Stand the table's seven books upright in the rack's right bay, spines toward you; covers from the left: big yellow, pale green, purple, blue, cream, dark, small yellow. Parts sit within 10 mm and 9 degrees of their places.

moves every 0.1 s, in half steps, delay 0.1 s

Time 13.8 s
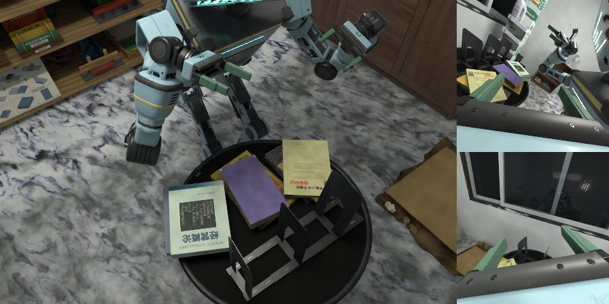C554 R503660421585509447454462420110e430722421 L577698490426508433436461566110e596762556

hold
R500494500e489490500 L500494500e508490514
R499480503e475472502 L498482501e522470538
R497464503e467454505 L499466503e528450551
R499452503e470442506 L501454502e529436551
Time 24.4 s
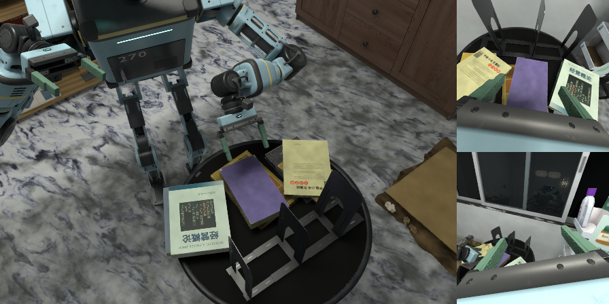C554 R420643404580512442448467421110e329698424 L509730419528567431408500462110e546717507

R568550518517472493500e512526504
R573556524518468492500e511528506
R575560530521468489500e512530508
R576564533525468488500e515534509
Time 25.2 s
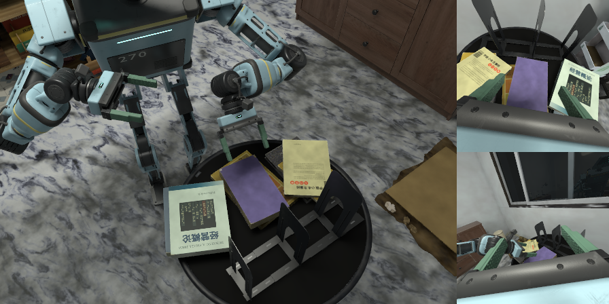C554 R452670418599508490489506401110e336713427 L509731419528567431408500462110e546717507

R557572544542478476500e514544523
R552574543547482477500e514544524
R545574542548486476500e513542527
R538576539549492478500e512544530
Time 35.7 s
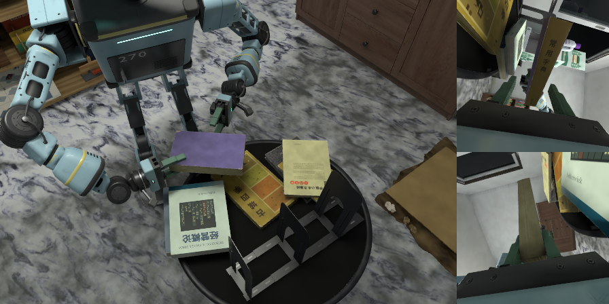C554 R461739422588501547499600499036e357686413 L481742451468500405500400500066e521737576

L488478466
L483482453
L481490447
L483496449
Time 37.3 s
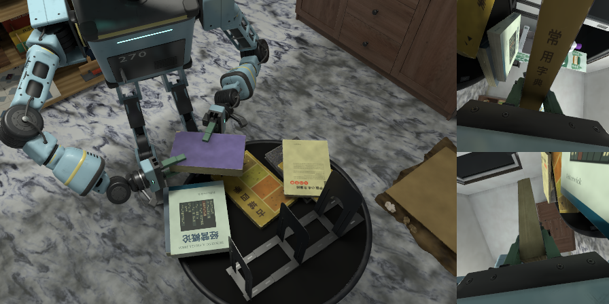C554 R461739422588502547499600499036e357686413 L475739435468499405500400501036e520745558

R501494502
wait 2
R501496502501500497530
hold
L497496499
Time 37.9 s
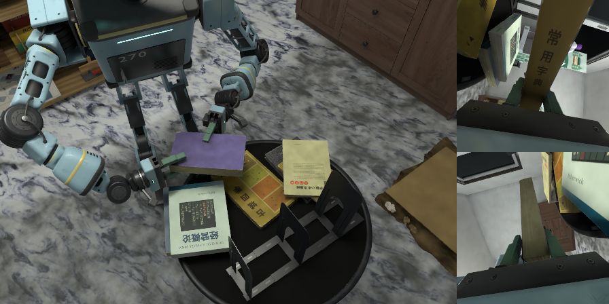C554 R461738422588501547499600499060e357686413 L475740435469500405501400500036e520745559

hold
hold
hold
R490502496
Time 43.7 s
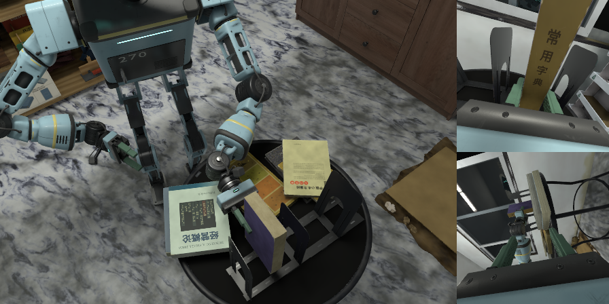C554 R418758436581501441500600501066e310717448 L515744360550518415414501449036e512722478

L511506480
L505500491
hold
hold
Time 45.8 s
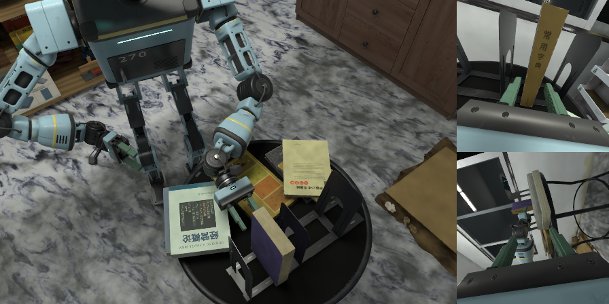C554 R418758436581501441500600501066e310717448 L509746373549523416414501450048e519728487

L487466590511502506500
L498474594519504509500
L505484597524506512500
L510492598527506513500
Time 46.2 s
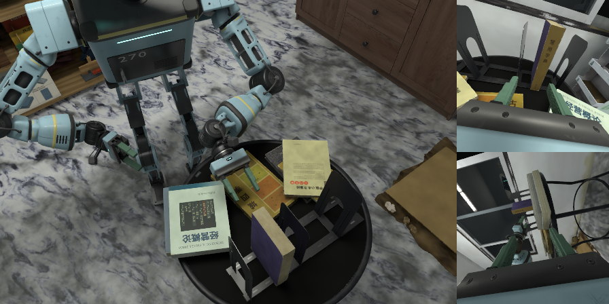C554 R418758436581501441500600501066e310717448 L507740394545536418412501453060e530729499

L512494599528506515500
L513494601528508515500
L512494597528506515500
L511494591527506513500
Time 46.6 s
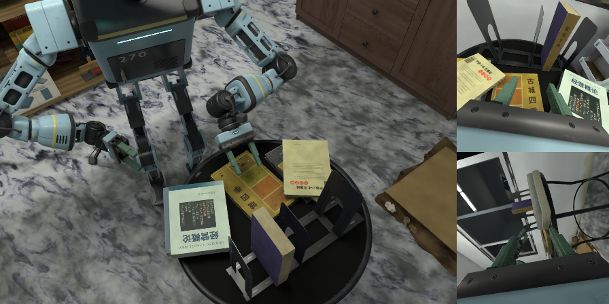C554 R418758436581501441500600501066e310717448 L510739416536556425410500457060e541725511

L507494570522504511500
L506498547514502507500
L504500526509502505500
L503500512
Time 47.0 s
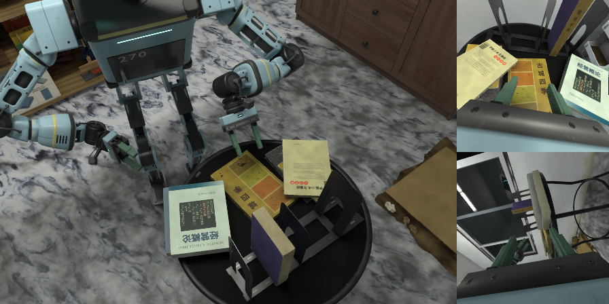C554 R418758436581501441500600501066e310717448 L511738427530566431408500460060e547722518

L502498504503500501500
L500500500
hold
hold
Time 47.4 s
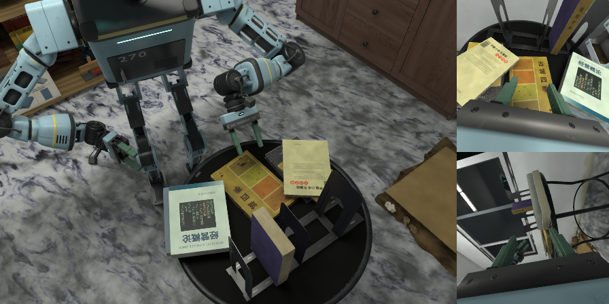C554 R418758436581501441500600501066e310717448 L511738428529567432408500460060e547722518

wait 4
L500502500
hold
hold
hold
L503516490505498502500
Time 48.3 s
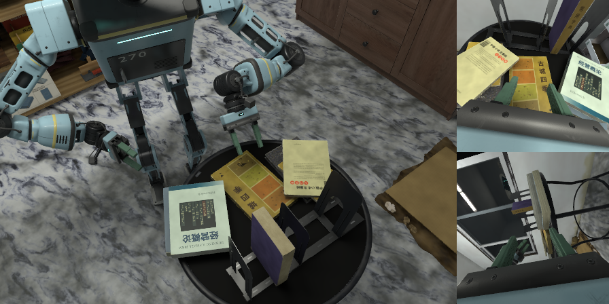C554 R418758436581501441500600501066e310717448 L511738427529568432408500460060e547722518

L507534480513494505500
L509552468519492509500
L510564461524492512500
L511572459528490515500
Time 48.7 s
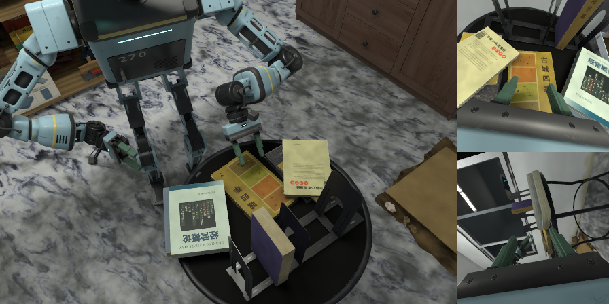C554 R418758436581501441500600501066e310717448 L513749421528578443411499455060e543724512

L511574459528490515500
L509566464522490512500
L507558469520492511500
L504548479514496507500
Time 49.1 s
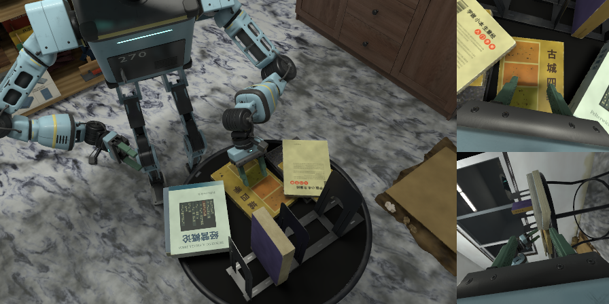C554 R418758436581501441500600501066e310717448 L515764413523589461414499449060e537726503

L502540488508498503500
L500534496
L499530503
L493524520
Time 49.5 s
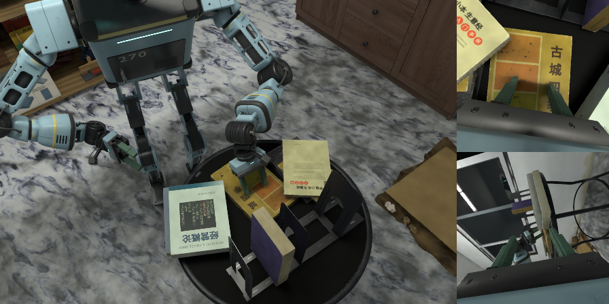C554 R417758436581500441500600500066e310717448 L515769412522590463415500448060e534727502

R504502500500498500484 L482524540
R522506511500494500500 L471526555
R542512524500490500500 L468526563
R566522535500484500500 L466526566
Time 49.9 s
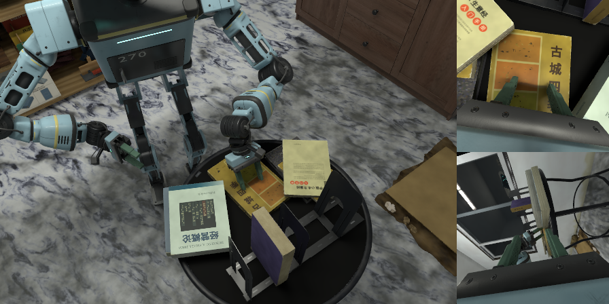C554 R422759439583500445500600500050e313720448 L510769420523589462415500448060e536729507

R584528546500480500500 L467526568
R590528551500478500500 L466526566
R591528553501476502500e569542489 L466526566506500504500
R591530553501476502500e573538489 L466526566
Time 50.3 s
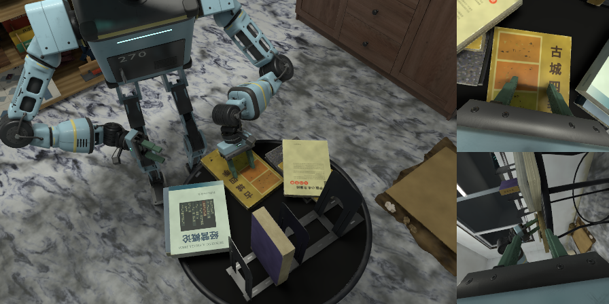C554 R441765450591500459500600500050e327730446 L504769432523589462415500448060e537731514

R585528549500478500500e571534494 L468526565
R565520538500484500500e555524497 L472526557
R542514524501490502500 L477526549
R522508512501494502500 L482526535
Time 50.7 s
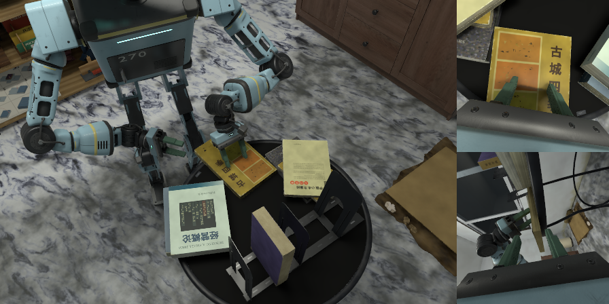C554 R455770459596500471500600500050e339736446 L498769441523589461415500448060e537733519

R511504506 L488526524
hold
hold
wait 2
R502500499
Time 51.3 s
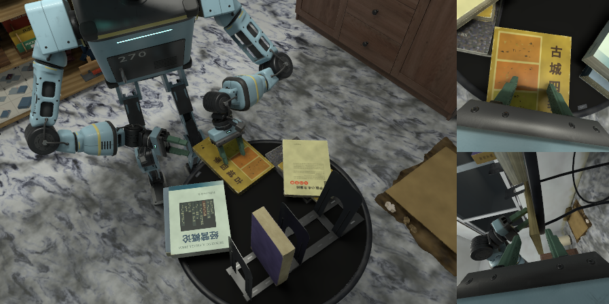C554 R457771460596500472500600500050e341736446 L498769443523589461415500448060e537733519

hold
R501500497
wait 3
R516504491 L495502513
R531506485 L498478516506500504490
R540502486 L512446514497498508500
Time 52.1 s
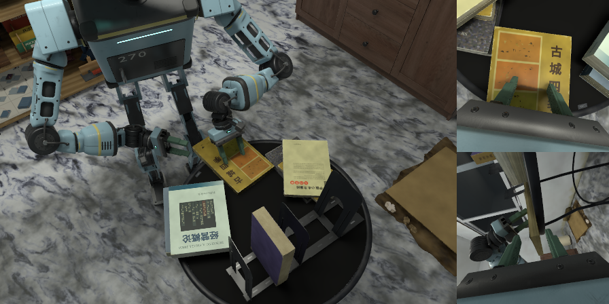C554 R460771458596500472500600500050e343737445 L497767445522590463415500448059e538733519

R542502487 L526430522489496515500
R545502488 L541440531483496522500
R544500486 L550458538481496527500
R540500488e536502492 L553468539479496528500e558430621
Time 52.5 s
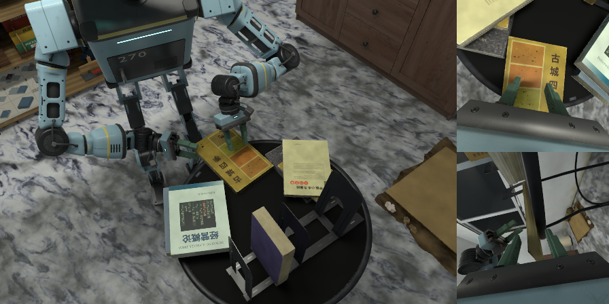C554 R468772456596500472500600500050e351739445 L504755450512589455417484446050e549723534

R533500491500500500460 L554468536479496528500e555410622
R519502494502500499460 L554468532478496526500
R504502498500500500460 L553470528479496524500
R498500501500500500471 L542474524483498522500
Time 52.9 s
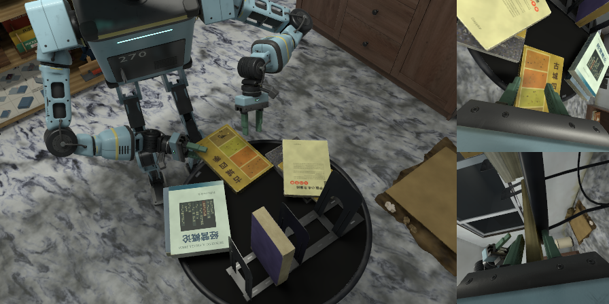C554 R474772454596500472500600500022e355739444 L516748457496581441425459448050e560699558

L530480520487498516500
L516488513493500509500
hold
L500500500
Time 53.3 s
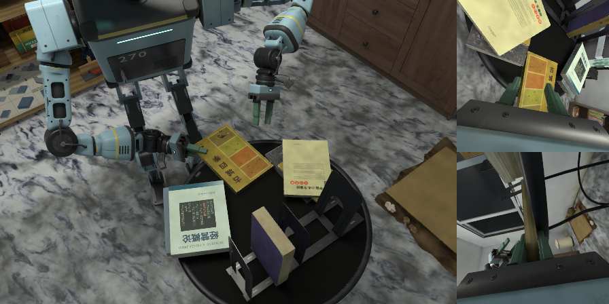C554 R474771454596500472500600500020e355739444 L522744461489575435430448451050e562678561

hold
hold
hold
R491484499 L495500498497498503500
R485464500 L490500496494498507500
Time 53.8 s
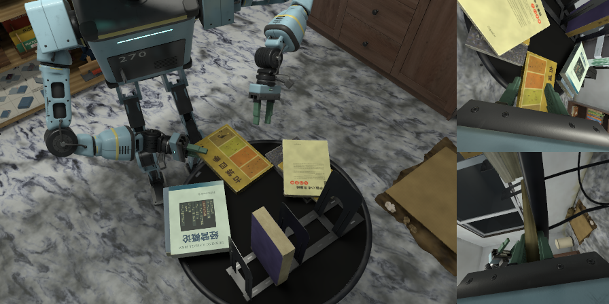C554 R474771454596500472500600500020e354739444 L522744461489575435430447451050e562679561

R491444499 L485500495493500509500
R500432500 L482500494491498510500
R502428499e494482481 L482500492490498513500
R501432497e497480477 L477500492488498513500
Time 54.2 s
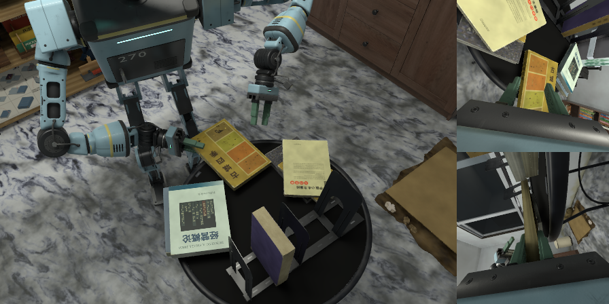C554 R472760454596503472497600501020e350735440 L518744460484570430435440454050e562680562

R500440489498494494500 L475498491486498514500
R495450478500486494500 L473498492487498516500
R488462461500478494500 L474498494487496516500
R484476450500472494500 L474498494487496516500
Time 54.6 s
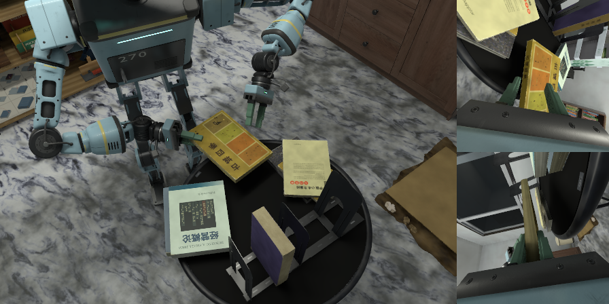C554 R471749451598502480498600501020e346726433 L513744458478561424443428459050e561685563

R483484449500474494500e466464481 L474498495488498513500
R485490454500478494500e481462480 L477500497490498513500
R488488460500480496500e500444463 L480498498492498512500
R484486457500476496500e518416445 L478500498489498511500
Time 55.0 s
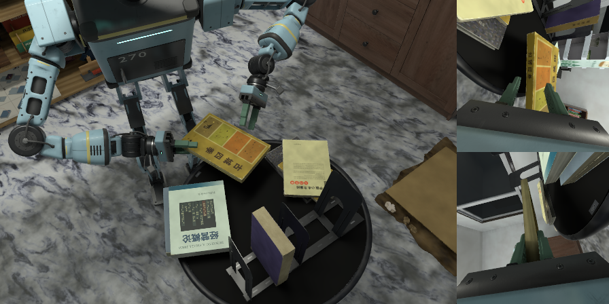C554 R468747440600502501498600500020e342715427 L507744457474552419452420464050e559692565

R484484455500474494500e531408444 L475500497490498513500
R483478453500472494500e534412456 L473498498488498513500
R481474447502468495500e538422467 L468496502486498514500
R479472444502466495500e545430473 L466498501487498516500
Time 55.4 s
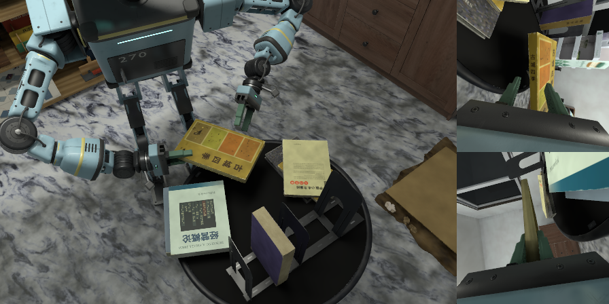C554 R463745430597502522498600499020e349694416 L502744457471542414461413471050e554703570

R480472446502468495500 L467498498487498516500
R481474454503474497500 L471498497487498516500
R486478465503480497500 L471498499487498516500
R492486480502490495500 L471498499487498516500
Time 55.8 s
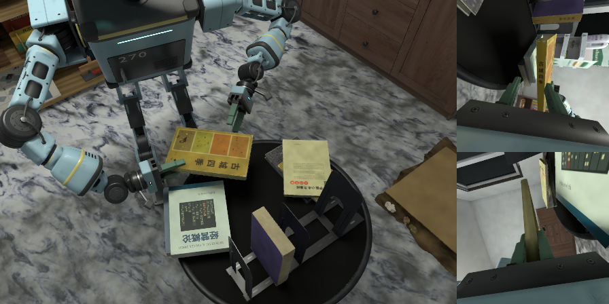C554 R459740418590503544497600499020e358684413 L495743456468530410472406479050e545715574

L471498497487498516500
L471498497487498516500
R501494502504500494500 L473498498489498515500
L475498497489498515500
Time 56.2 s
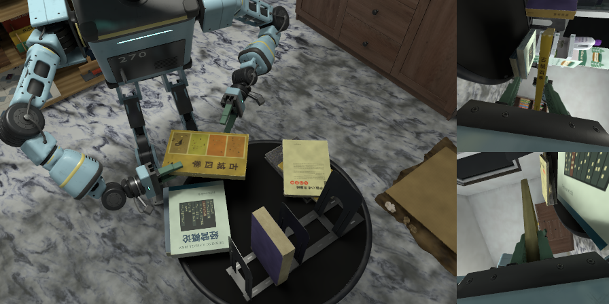C554 R458739416588502547498600499020e358684413 L488743456466515407486402489050e535725578

R500496500504500494500 L475496497487498516500
L477498497488498513500
L480498498491498510500
L485498500493498509500
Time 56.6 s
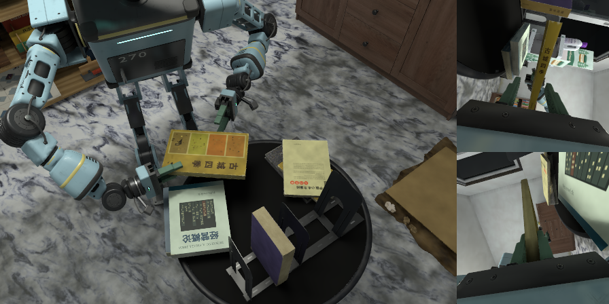C554 R458739416588501547499600499020e358685413 L483743455467505406495400496050e525733580

L489500500494498507500
R501496502504500494500 L491500499495500504500
hold
hold
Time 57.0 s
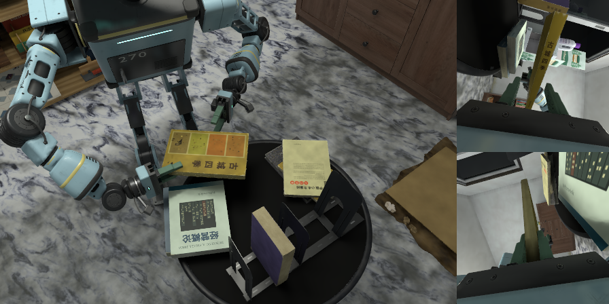C554 R458739416588500547500600500020e359685413 L481743455468500405499400500050e521735580

L500498500501500502500
hold
hold
hold
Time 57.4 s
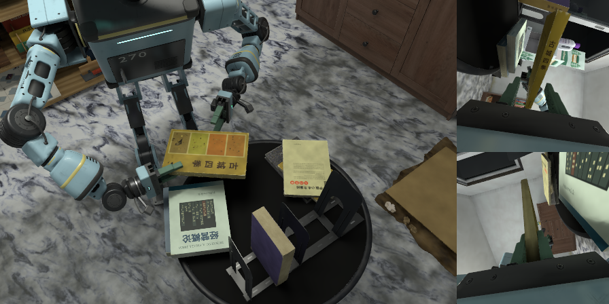C554 R458739416588500547500600500020e359685413 L481742455468500405500400500050e521735580

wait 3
R500494500
hold
hold
R499496503 L498498496
L493488483498500496500
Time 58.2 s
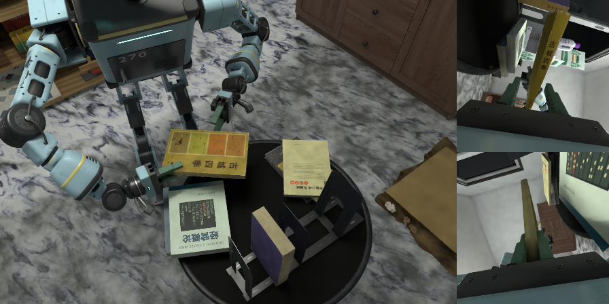C554 R458739416588500547499600500020e358685413 L481742454468500405500400500050e521735580

L487478469
L484482455498498496500
L482490447
L482496451
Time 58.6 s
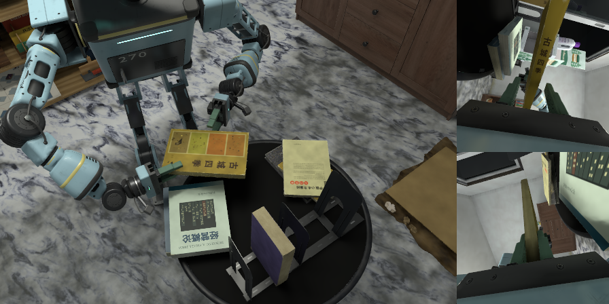C554 R458739416588500547499600500020e358685413 L478739445468499405498400501050e521741569

L485500459
L490500476
hold
hold
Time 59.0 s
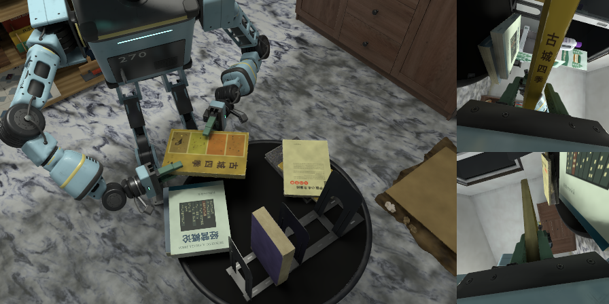C554 R458739416588500547500600500020e358685413 L476739439468499405498400501050e521744563

L501500502500500500460
L500500500500500500460
L500500500500500500460
L500500500500500500467
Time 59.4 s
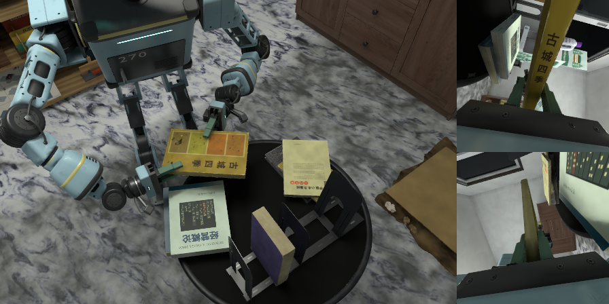C554 R458739416588500547499600500020e358685413 L476739439468499405498400501020e521744563

R500496500
hold
hold
L500500500
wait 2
R501498502500500500530
hold
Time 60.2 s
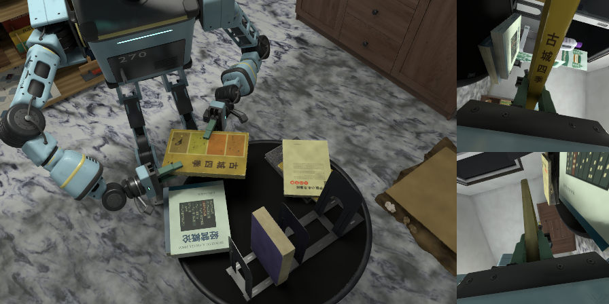C554 R458739416588501547499600500020e358684413 L476739439468499405498400501020e521744563

hold
R498502501
hold
hold
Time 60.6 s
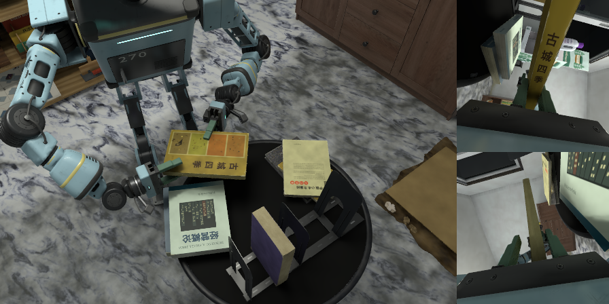C554 R458739416588500547500600500050e358685413 L476739439468501405497400500020e521743563

R489500494
R470500484
R446500475 L500490496497502497500
R428502467 L505480491497504488500
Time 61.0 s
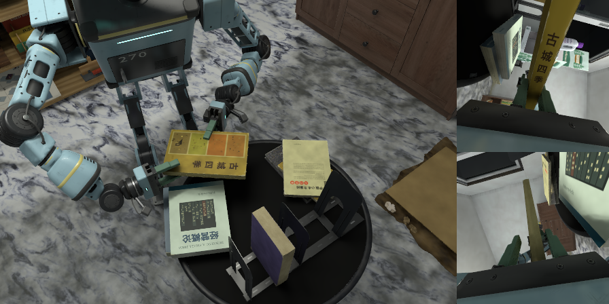C554 R454739414588500547500600500050e355684413 L476739439468501405497400500020e523743562

R426506472500508500500 L509468485498506479500
R439512495500520500500 L511456480498508473500
R457518516500530500500 L514448475496510469500e573452440
R469522526500534500500 L515448474495510467500e572444438
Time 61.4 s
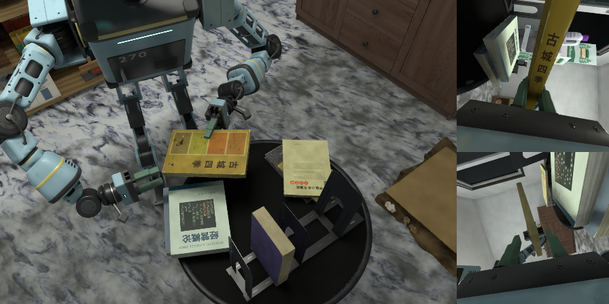C554 R440741410593500537500600500050e340684416 L478732435464508407480402499020e538734551

R477522529500536500500 L516450476496510465500e567436438
R478522531500536500500 L518450475498508464500
R475520530500534500500 L519454473497504467500
R474522530500534500500 L523464471497498467500
